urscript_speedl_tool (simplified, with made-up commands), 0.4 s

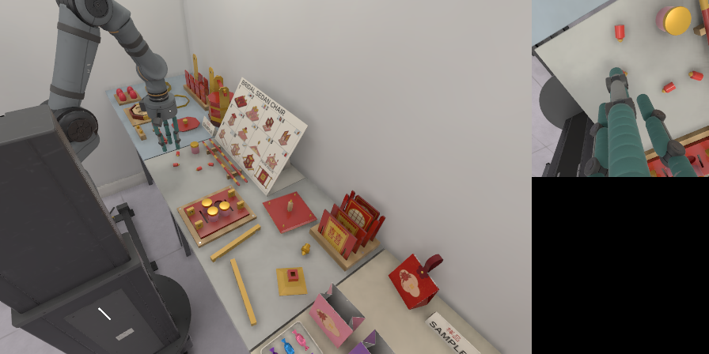R -333 653 831, 0 100 0, 64 0 76, 41. Base. Camera 1505, 4 70 72, 100 -5 0

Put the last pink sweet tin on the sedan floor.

speedl(in_tool([0.000, 0.000, 0.000, 0.00, 0.00, 0.00]), a=5)
rq_move(175)
set_base([0.053, -0.001, 0.000])
